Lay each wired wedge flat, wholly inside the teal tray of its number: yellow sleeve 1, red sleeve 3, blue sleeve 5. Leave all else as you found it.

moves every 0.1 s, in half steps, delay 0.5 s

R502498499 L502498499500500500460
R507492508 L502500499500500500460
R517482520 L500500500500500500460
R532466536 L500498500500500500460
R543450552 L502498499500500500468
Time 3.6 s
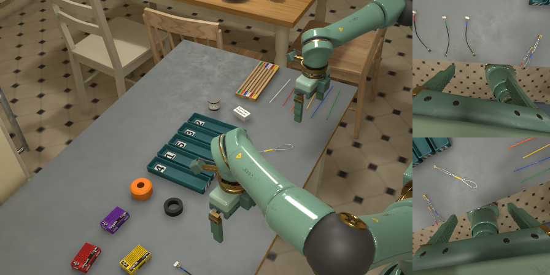C545 R564719497500600499564500577110e630659526 L508709394499600500564500577110e542638331

R552442559
R553442563
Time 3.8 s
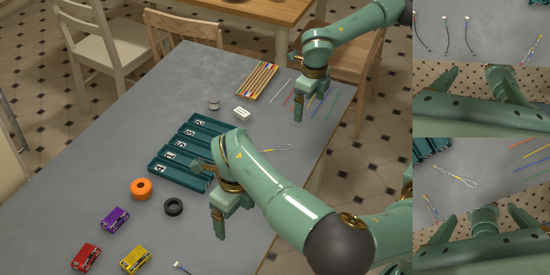C545 R564719497500600499564500577110e630659526 L508709394499600500564500577081e542638331

R553442563
R553440563
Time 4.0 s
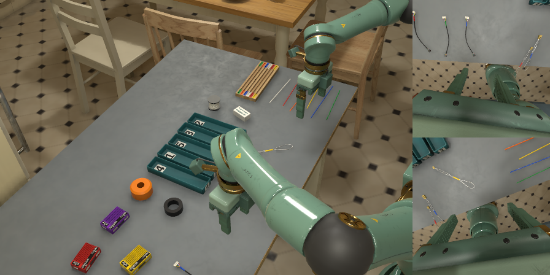C545 R566717500500600499564500577110e632658527 L508709394499600500564500577043e541638331

R546448555
R534460542
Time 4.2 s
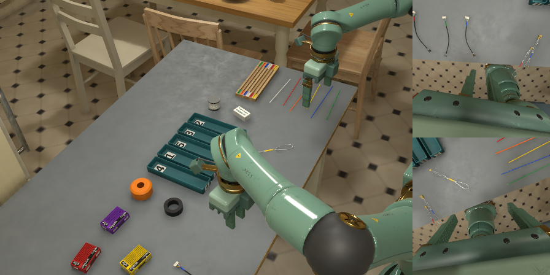C545 R571711506500600499564501577110e639655530 L508709394499600500564500577025e542638331

R520476525
hold
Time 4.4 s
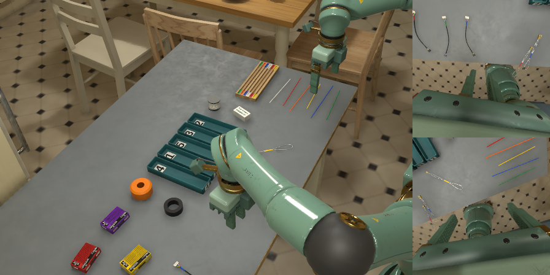C545 R577704513499600499564501577110e646652531 L508709394499600500564500577025e542638331

hold
hold
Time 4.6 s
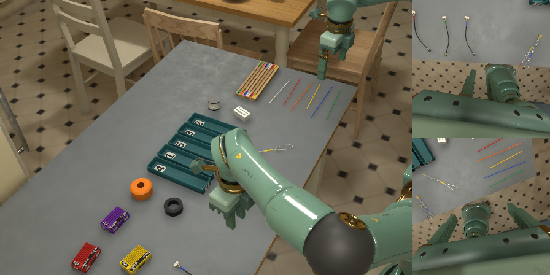C545 R583698520499600499564501577110e653650532 L508709394499600500564500577025e542638331

L499498498
L499498496502496499500
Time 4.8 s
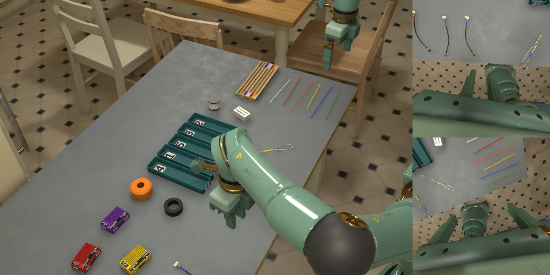C545 R586694524499600499564501577110e658648533 L508709394499600500564500577025e542638331

L497498490504492501500
R502498499 L493496483506486500500e503520476
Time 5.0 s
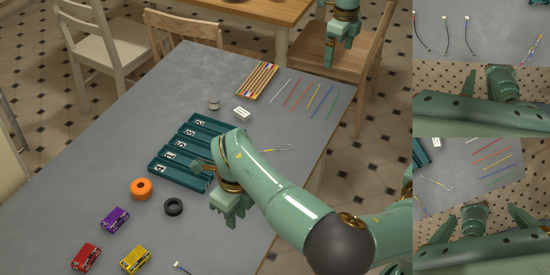C545 R586694525500600499564501577110e659647532 L508709394499600500564500577025e542638331

L489496478508480498500e502532466
L488500474510476497500e503540461
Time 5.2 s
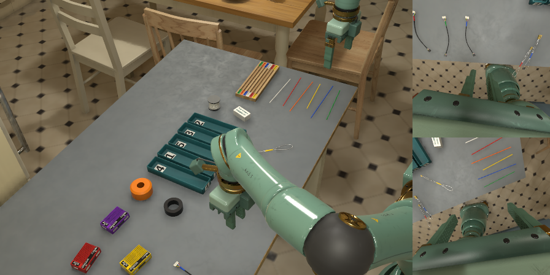C545 R586694525500600499564501577110e658647532 L508709394499600500564500577025e542638331

L490502474511474496500e504548457
L490506474513470494500e504556457
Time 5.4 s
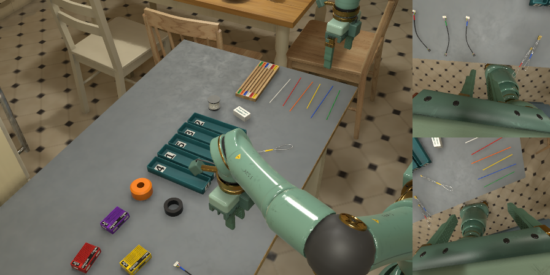C545 R586694525500600499564501577110e658647532 L507709393500600501562499578025e542638331

L489512476514468491500e500568460
L491518484516468491500e497582463
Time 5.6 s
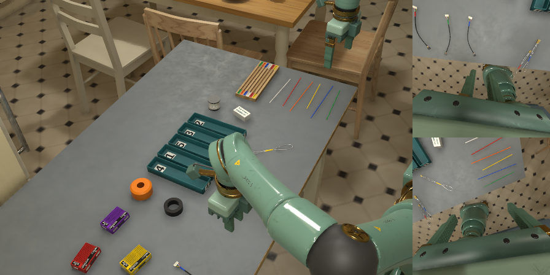C545 R586694525500600499564501577110e658647532 L507708392499600503559498581025e542640328

L493524496517468488500e493592471
L495528510518470484500e485600486
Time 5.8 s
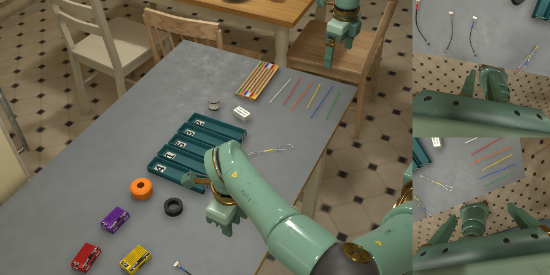C545 R586694525500600499564501577110e659647532 L505708388500600508549493587025e542645324

R500500500 L498530528518474482500e476606503
L500530548515478481500e467604523
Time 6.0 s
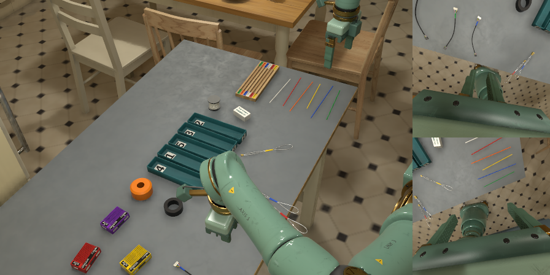C545 R587694525500600499564501577110e659647532 L504709386502599514538487591025e543651319

L504526568513482481500e462604541
L509518589512486484500
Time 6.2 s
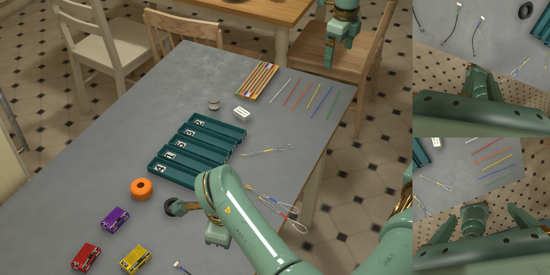C545 R586694525500600499564501577110e659647532 L502711384503598521526479594025e543660315

L512510607510492484500
L515498623508496485500
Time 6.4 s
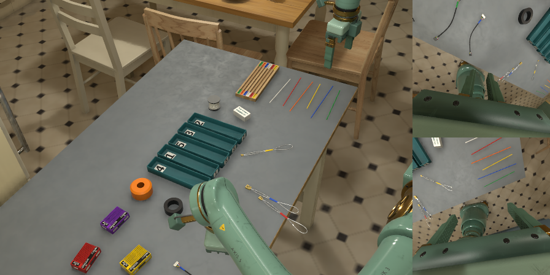C545 R587694525500600499564501577110e659647532 L502714386507595529513470595025e541671313

L522488633504498484500e448546623
L530476639498500488500e452528638
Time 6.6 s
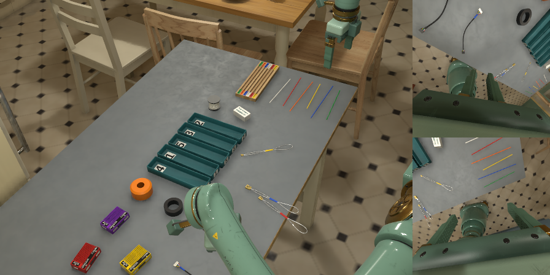C545 R586694525500600499564501577110e658647532 L502718392512593535503464593025e538683315

L540464643494504495500e460504644
L548454642492506500500e470480647
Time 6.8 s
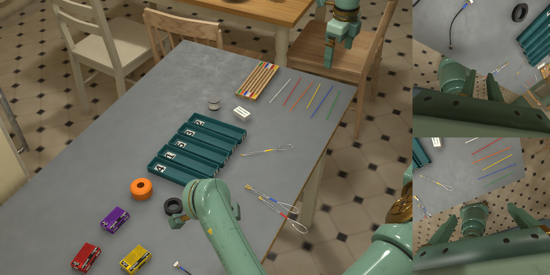C545 R586694525500600499564501577110e658647532 L503720403516590540497460592025e533694322

L555458640489506497500e483460648
L558472635483506493500
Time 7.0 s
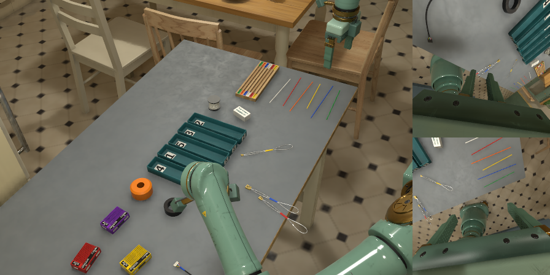C545 R586694525500600499564501577110e658647532 L504719417521588542493459591025e527701333

L558482622479504492500
L556484608476502497500
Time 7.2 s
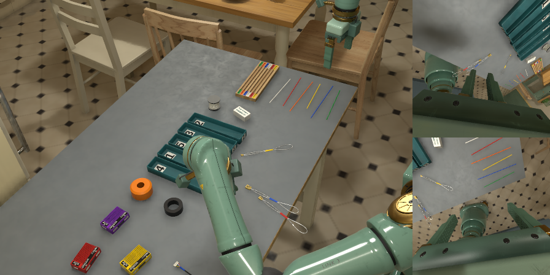C545 R586694525500600499564501577110e658647532 L507717428525588541492460591025e521704349

L552482595476498505500e534424611
L544478581478494511500e541420594
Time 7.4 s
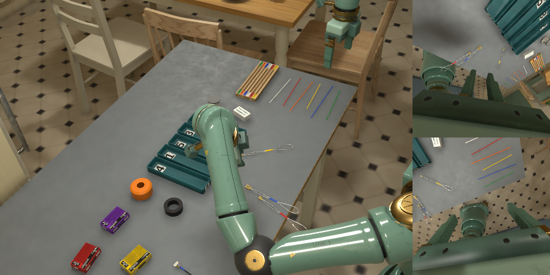C545 R586694525500600499564501577110e658647532 L514711448527590536495464593025e518702366

L535474567479490515500e550426581
L527472554482488518500e553434572
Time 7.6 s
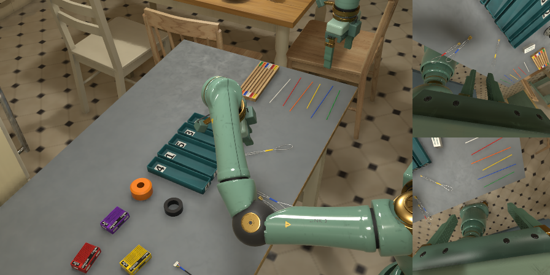C545 R586694525500600499564501577110e658647532 L520709463530591528496472596025e517695382

L520472546487488521500e553440557
L516470537492488521500e550448545
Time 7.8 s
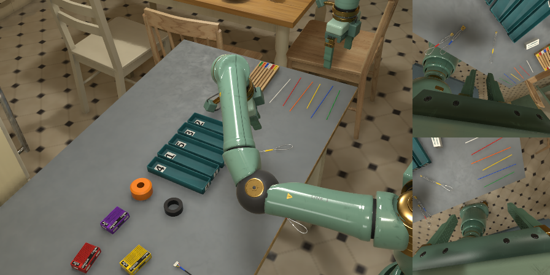C545 R586694525500600499564501577110e658647532 L525707472531593520496480598025e520688397

L511470528495488518500e543454533
L506472521496488516500
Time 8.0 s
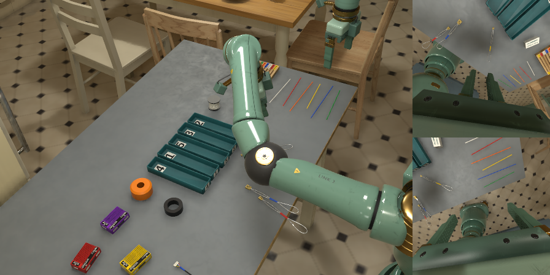C545 R586694525500600499564501577110e658647532 L531704483526596510495491599025e525679408

L503476516498490515500
L504482511499494511500
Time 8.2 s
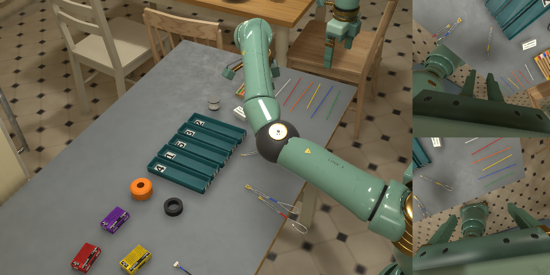C545 R586694525500600499564501577110e658647532 L533702487520598505492496600025e531671416

L502488506498496507500
hold
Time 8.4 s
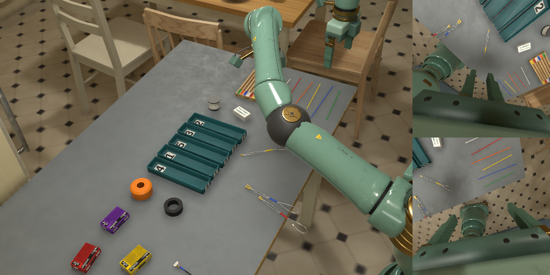C545 R586694525500600499564501577110e658647532 L535699492512599502488499599025e537665422

hold
hold
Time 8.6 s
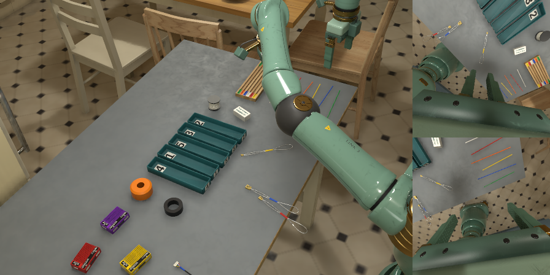C545 R586694525500600499564501577110e658647532 L536696494506600501483500599025e542661425

hold
L502498499
